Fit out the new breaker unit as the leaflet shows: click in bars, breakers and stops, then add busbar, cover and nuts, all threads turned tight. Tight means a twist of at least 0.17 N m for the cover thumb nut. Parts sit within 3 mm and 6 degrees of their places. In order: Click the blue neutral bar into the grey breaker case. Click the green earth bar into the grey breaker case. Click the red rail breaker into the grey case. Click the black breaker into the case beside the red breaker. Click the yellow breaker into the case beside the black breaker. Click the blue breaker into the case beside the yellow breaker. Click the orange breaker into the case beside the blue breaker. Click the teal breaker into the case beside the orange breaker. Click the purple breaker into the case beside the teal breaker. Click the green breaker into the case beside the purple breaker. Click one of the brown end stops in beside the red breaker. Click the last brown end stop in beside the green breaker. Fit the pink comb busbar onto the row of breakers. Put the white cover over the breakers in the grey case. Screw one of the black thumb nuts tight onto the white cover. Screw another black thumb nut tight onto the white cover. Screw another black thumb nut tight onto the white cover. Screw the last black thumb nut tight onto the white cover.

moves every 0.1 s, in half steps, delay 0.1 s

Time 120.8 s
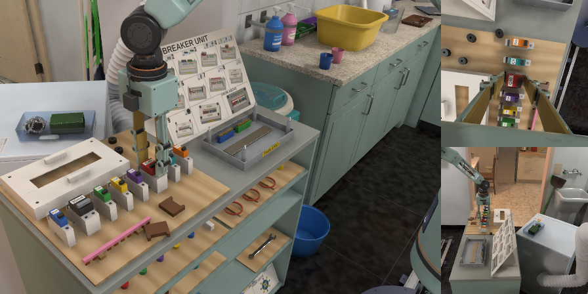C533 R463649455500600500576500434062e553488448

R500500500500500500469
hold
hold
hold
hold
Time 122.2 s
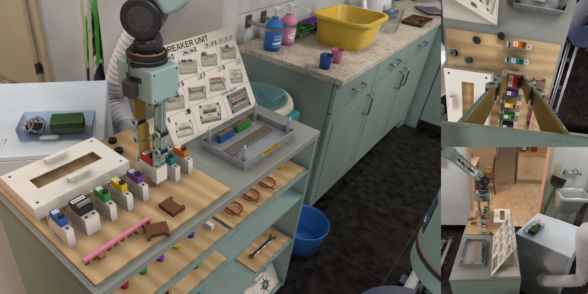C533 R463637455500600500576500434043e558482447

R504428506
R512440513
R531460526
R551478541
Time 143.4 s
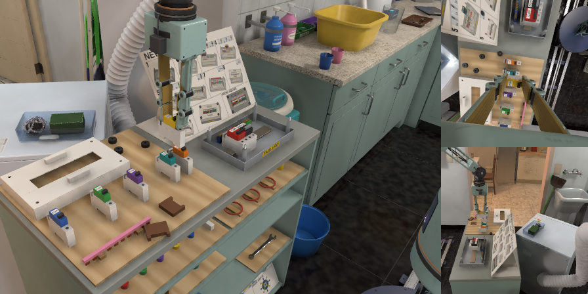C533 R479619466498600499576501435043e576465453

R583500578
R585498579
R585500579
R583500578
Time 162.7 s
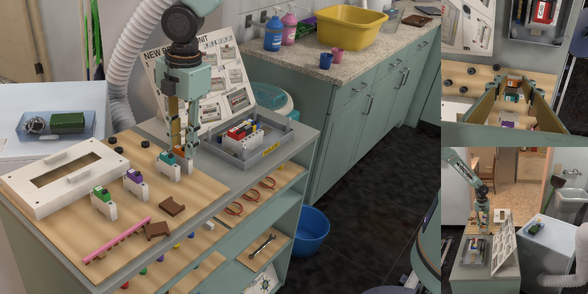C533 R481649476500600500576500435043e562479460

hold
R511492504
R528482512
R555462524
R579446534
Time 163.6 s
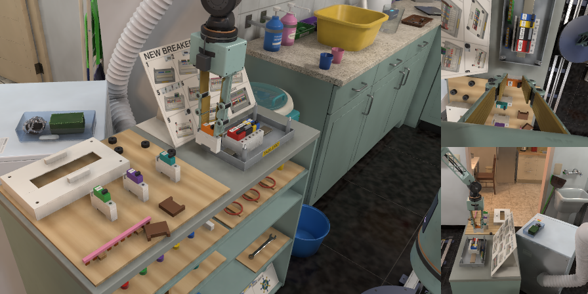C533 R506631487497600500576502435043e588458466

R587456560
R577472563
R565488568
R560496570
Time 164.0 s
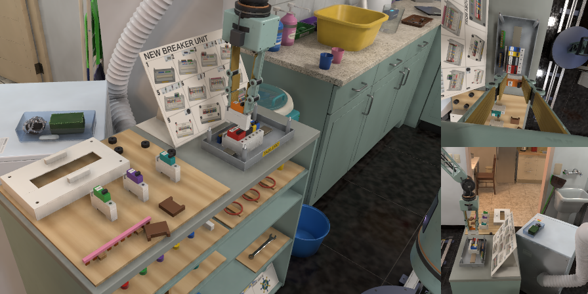C533 R524622501498600499576501435043e601451472

R551504573
R544510573
R534520565
R526526552
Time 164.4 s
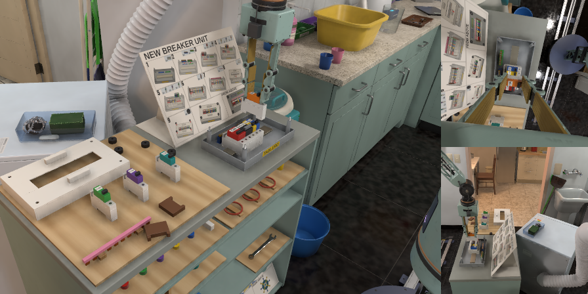C533 R535624516499600499576500435043e605452480

R516524533
R507518517
R502510507
hold
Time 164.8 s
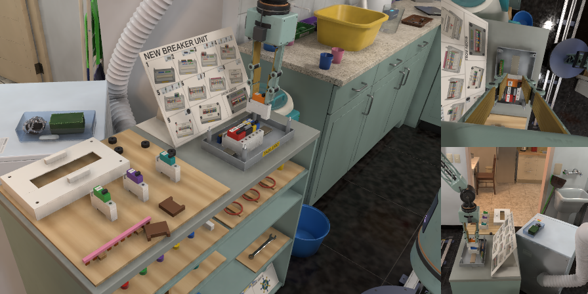C533 R538628523500600499576500435043e603454484

R500500500
hold
R500504500
R500526500
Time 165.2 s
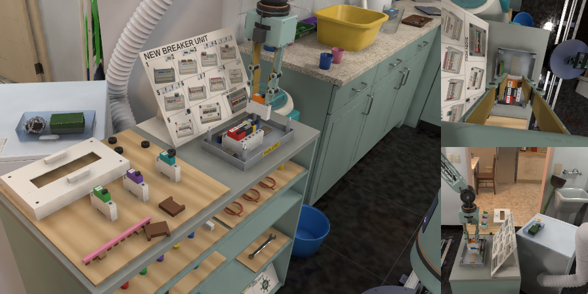C533 R538629523500600500576500435043e603454484

R500552500
R498568499
R499566497
R499552497
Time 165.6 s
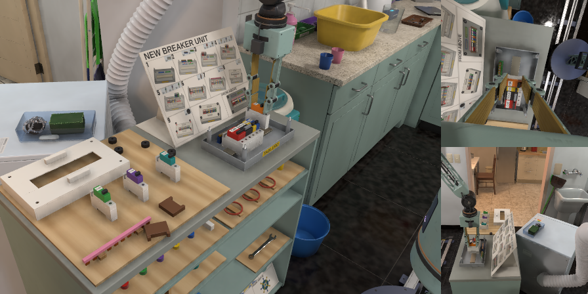C533 R538640523501600499576499435043e595460488

R498534495
R498520495
R498518499
R500522500
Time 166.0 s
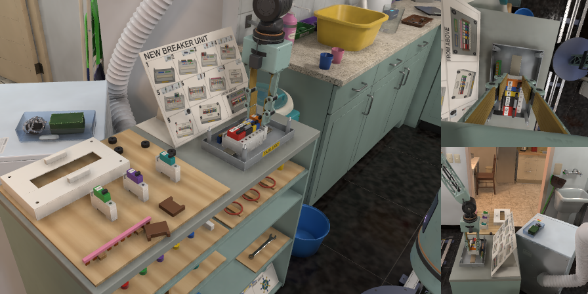C533 R537648522500600500576500435043e591464490

R500522500
R500520500
R500518500
R500510500
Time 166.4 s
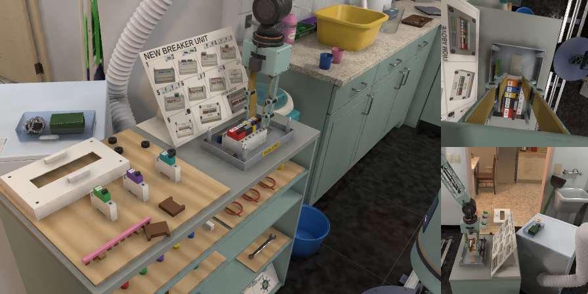C533 R537649522500600500576500435043e590464491

R500502500
R500500500
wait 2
R500500500500500500513
hold
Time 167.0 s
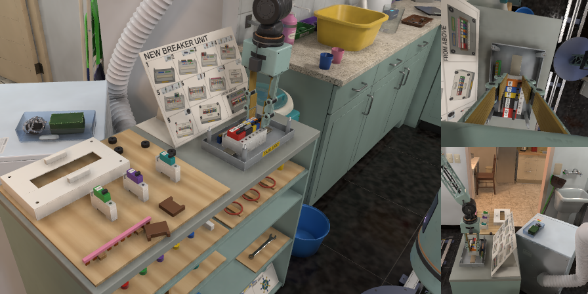C533 R537649522500600500576500435043e591464491

hold
hold
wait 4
R500492500
R500480500
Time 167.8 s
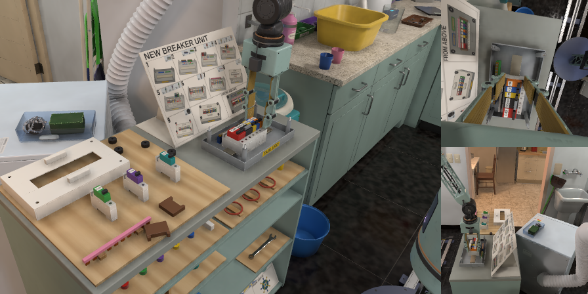C533 R537649522500600500576500435056e591464490

R497466497
R490458492500500500506
R472460477
R455468461
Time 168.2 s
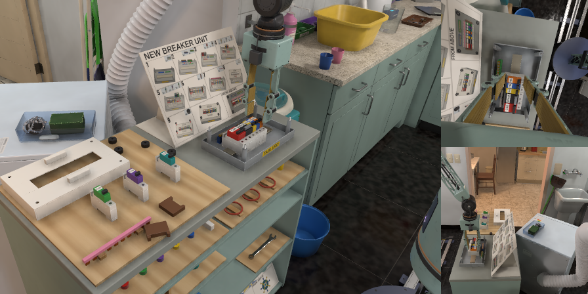C533 R536641521499600500576501435056e595459486

R435484445
R422494432
R414502425
R412502424
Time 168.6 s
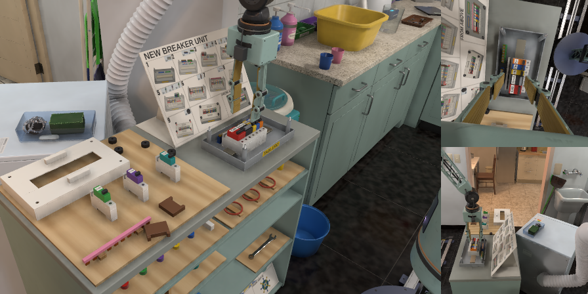C533 R521638508500600501576500435062e587462476

R410500424
R410500424
R412502424
R412502424
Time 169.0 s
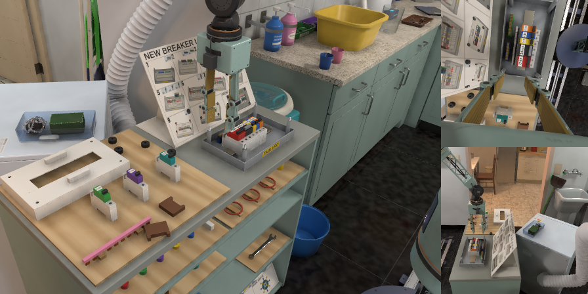C533 R501638491501600501576500435062e576467466

R412504424
R413504427
R421508434
R431512444
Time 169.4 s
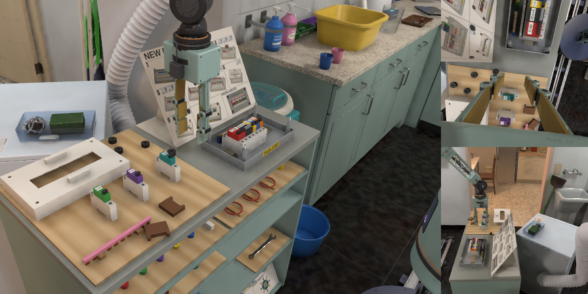C533 R483638475501600501576500434062e566475457

R453514460
R472512477
R489508490
hold
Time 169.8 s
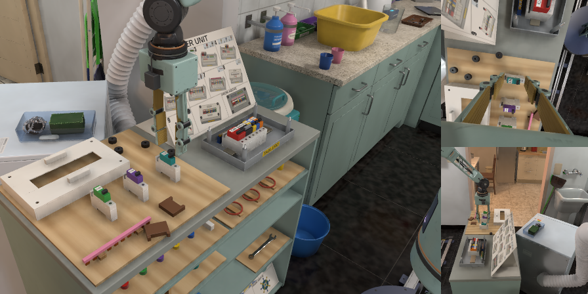C533 R473641467501600501576500435062e561479454

hold
hold
R499506502
R499514502
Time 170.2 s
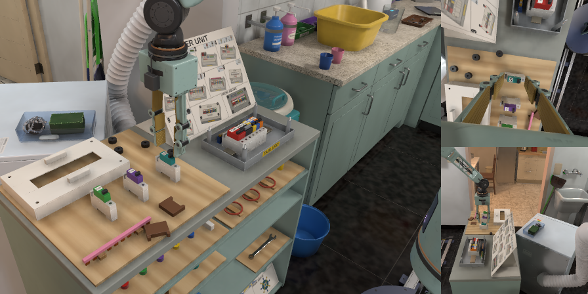C533 R473641466500600500576500435062e561479454

R500524500
R502528501
R502526501
R500520500
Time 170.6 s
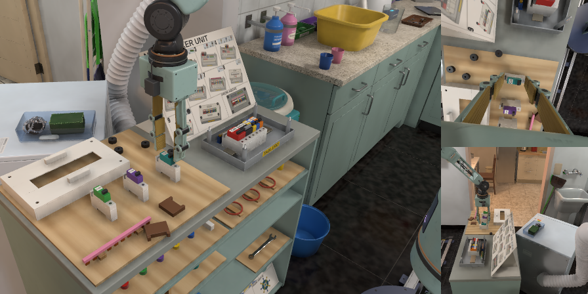C533 R473646467500600500576500435062e559482455

R500512500
R500506500
R500502500
R500500500500500500469
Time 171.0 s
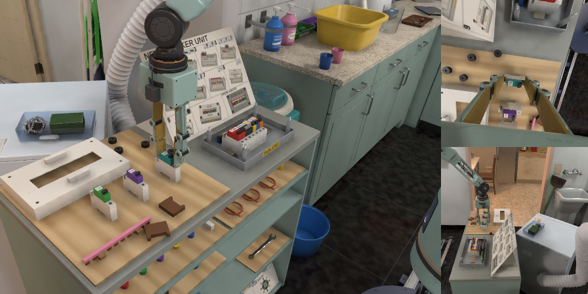C533 R473649467500600500576500435062e558483455

R500500500
hold
hold
hold
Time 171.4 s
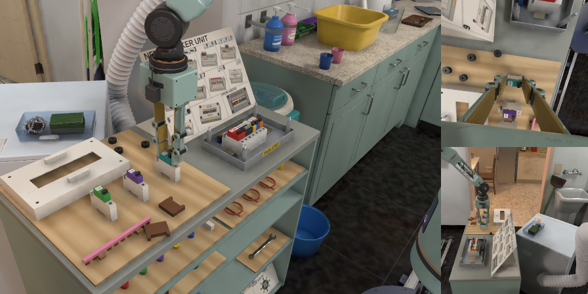C533 R473649467500600500576500435043e558483455

hold
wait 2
R510492508
R523480519
R542458538
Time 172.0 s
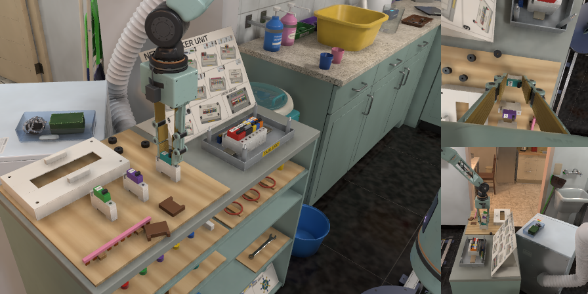C533 R475648468500600500576500435043e560480456

R562440554
R578424568
R587420577
R592428581
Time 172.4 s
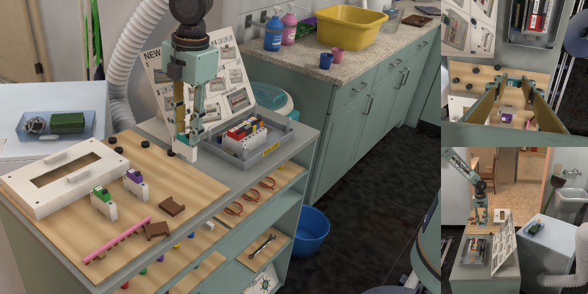C533 R489634481497600500576502435043e577466463

R591442579
R591462579
R590480581
R590492581
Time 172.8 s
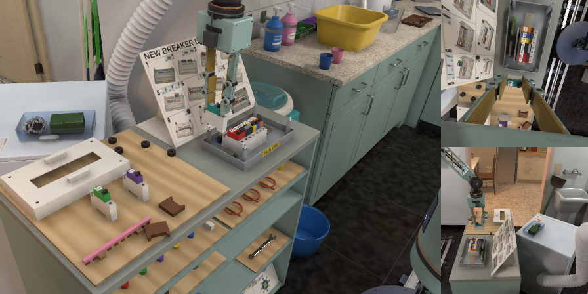C533 R509623498498600499576501435043e593456471

R593498579
R593504579
R587510577
R576518567
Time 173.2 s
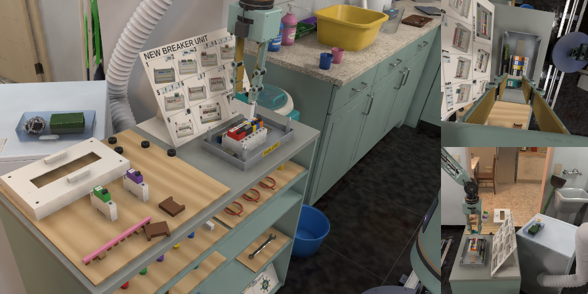C533 R529623515498600499576501435043e603452480

R562524554
R539526535
R521520518
R506512506
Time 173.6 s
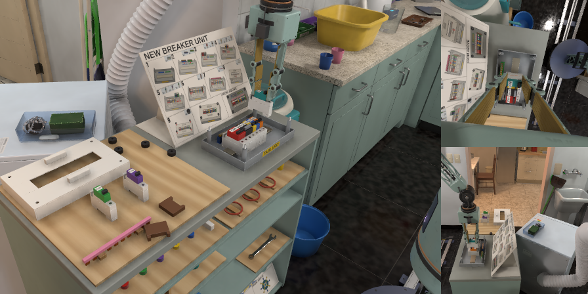C533 R541628526499600499576500435043e605453486

hold
hold
hold
R500526500
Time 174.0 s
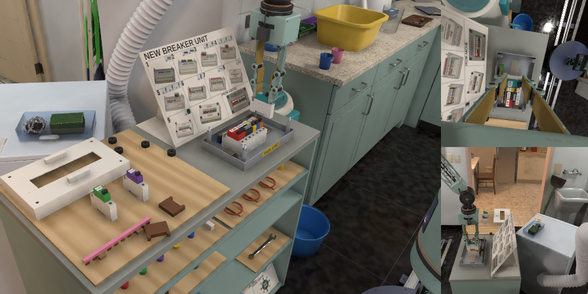C533 R541629526500600500576500435043e605453486

R500554500
R497570501
R499566497
R497552497
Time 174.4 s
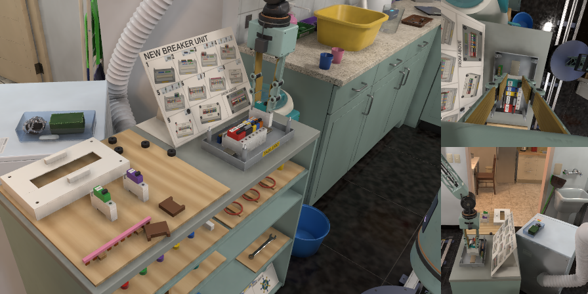C533 R541640526501600499576499435043e596460491

R498534495
R499520496
R498518499
R500520500
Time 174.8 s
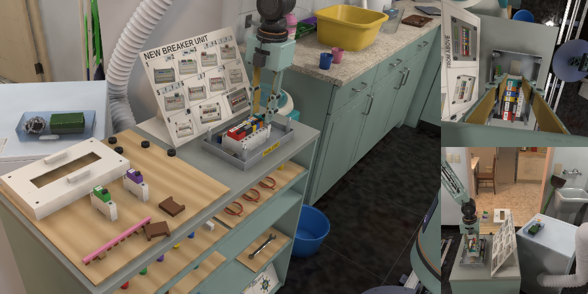C533 R540648525500600500576500435043e593463492

R500522500
R500520500
hold
R500510500
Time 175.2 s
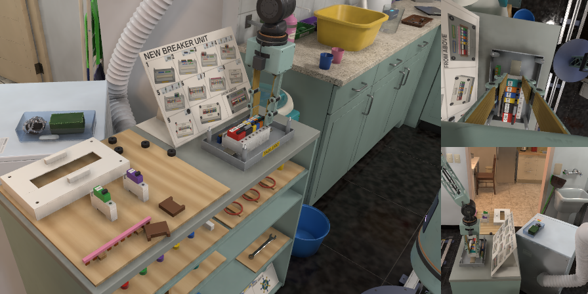C533 R540649525500600500576500435043e592464493

R500502500
R500500500
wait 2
R500500500500500500513
hold
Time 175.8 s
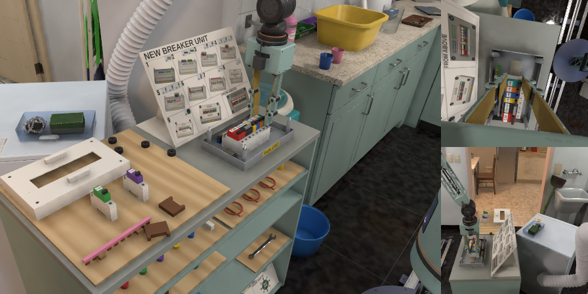C533 R540649525500600500576500435043e592464493

hold
hold
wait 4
R500492500
R500480500
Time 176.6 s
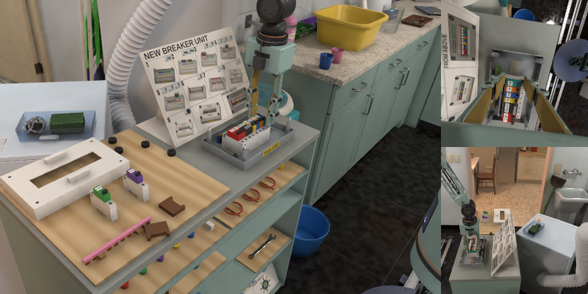C533 R540649525500600500576500435056e593463492

R495466496
R489456490500500500506
R471458473
R452468456
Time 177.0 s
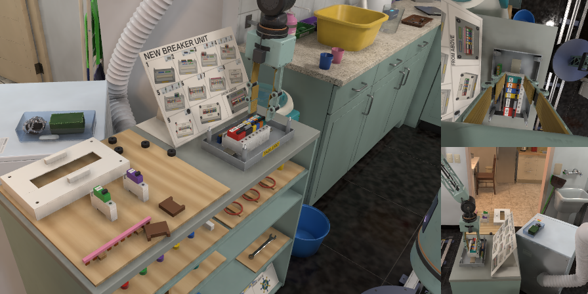C533 R538641524499600500576501435061e596459487

R431486437
R418496425
R410500419
R410500417
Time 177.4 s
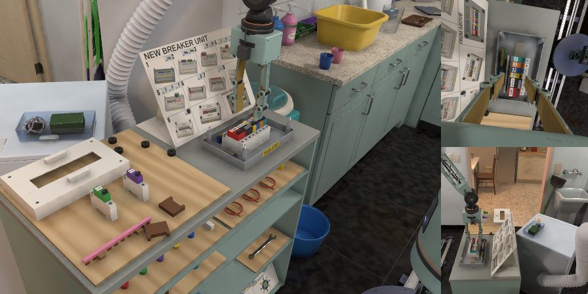C533 R523638509500600501576500435062e588461477

R412500418
R410502417
R411502416
R410502417
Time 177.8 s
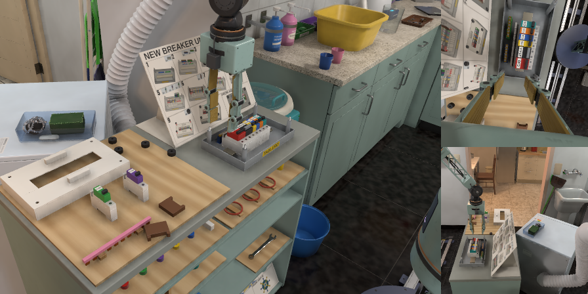C533 R503638491501600501576500435062e577466466

R412502418
R410502417
R408502417
R410502417
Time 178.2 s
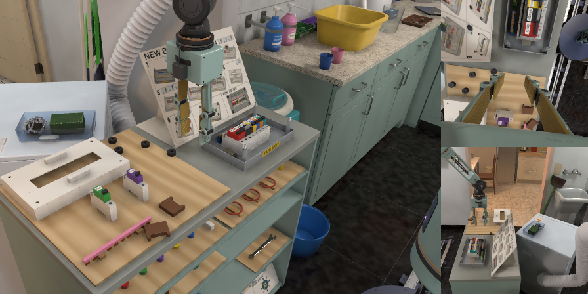C533 R484638473501600501576500435062e567474456

R410502417
R412504420
R420510427
R431514437
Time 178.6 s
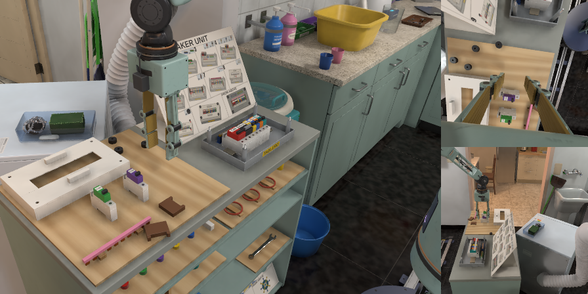C533 R465638454501600501576500435062e556484446

R451514457
R471514475
R487508489
hold
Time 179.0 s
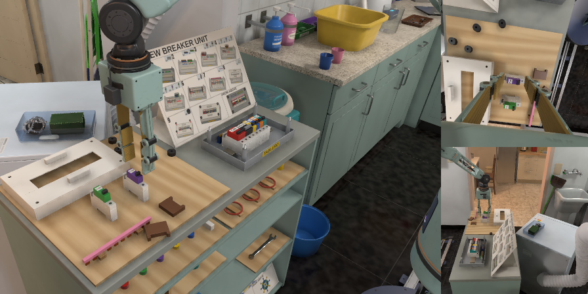C533 R456641446501600501576500435062e552489442

R499500502
hold
hold
hold
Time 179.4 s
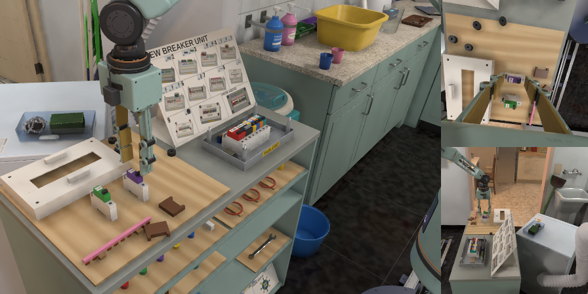C533 R455641446500600500576500435062e552488442

R500506500
R500514500
R500524500
R500528500
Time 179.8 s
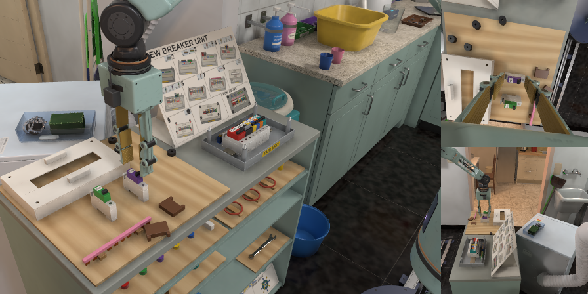C533 R455643446500600500576500435062e551490443

R500526500
R500520500
R500512500500500500500
R500506500
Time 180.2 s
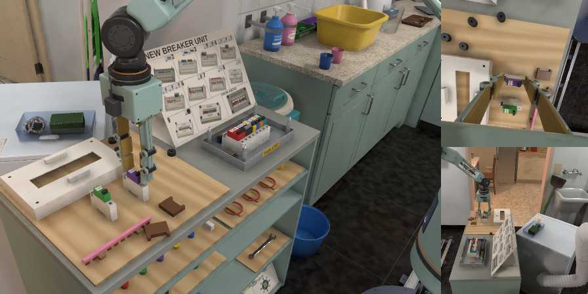C533 R455648446500600500576500435062e549492443

R500502500
R500500500500500500469
hold
hold
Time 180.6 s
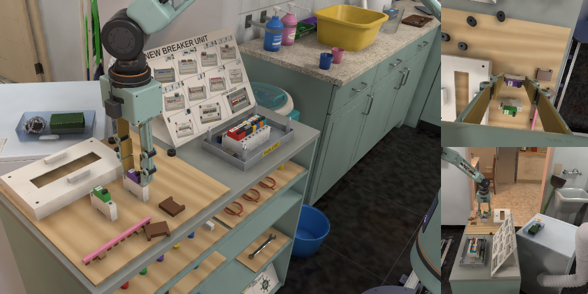C533 R455649446500600500576500435058e549492443

hold
hold
hold
hold
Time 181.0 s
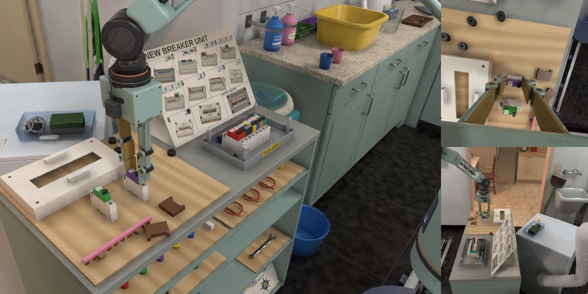C533 R455649446500600500576500435043e549492443

hold
R510492508
R521480520
R538460537
R556444552
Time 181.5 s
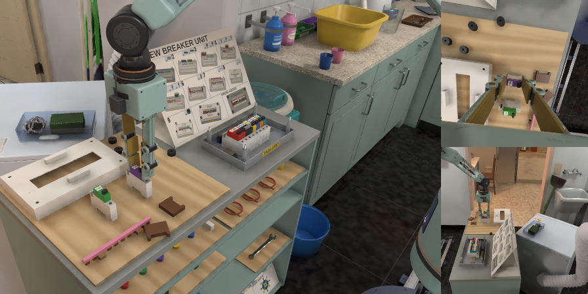C533 R460644450499600500576501435043e553487445

R572430566
R580424575
R585426579
R585436579
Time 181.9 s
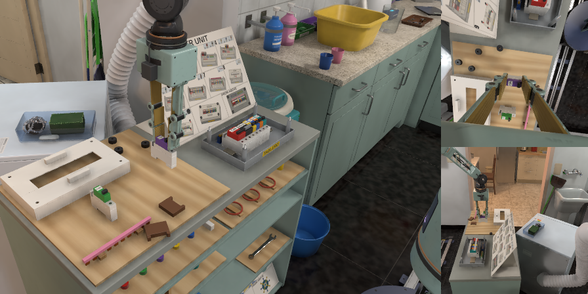C533 R477629466497600499576501435043e570471453

R583456578
R582474580
R580490579
R583496578
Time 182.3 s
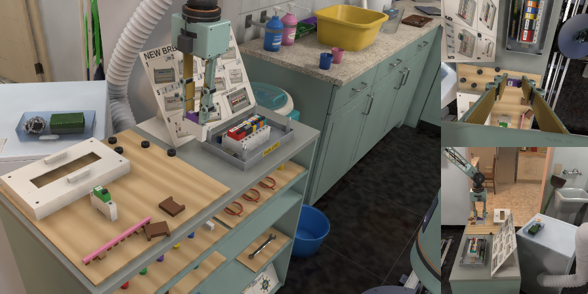C533 R495622483498600499576501435043e583461462

R583500578
R583500578
R582500580
R583500578
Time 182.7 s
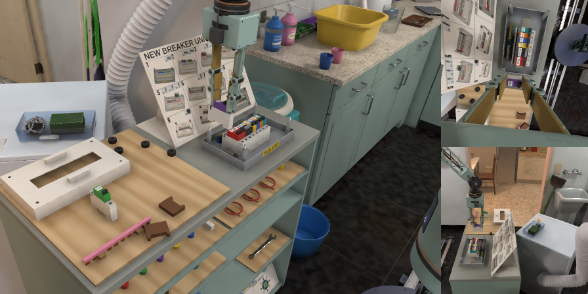C533 R513622500498600499576500435043e593456471

R585500579
R585500579
R582504580
R579508577
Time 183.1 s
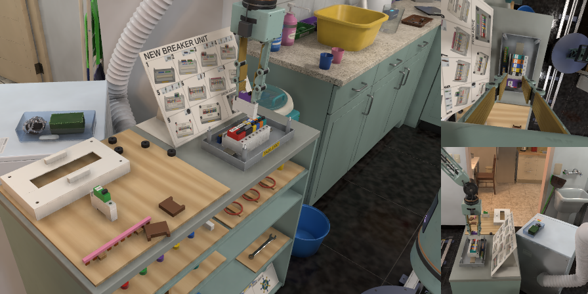C533 R531623517498600499576500435043e603452480

R568518564
R554526551
R535526533
R517518517
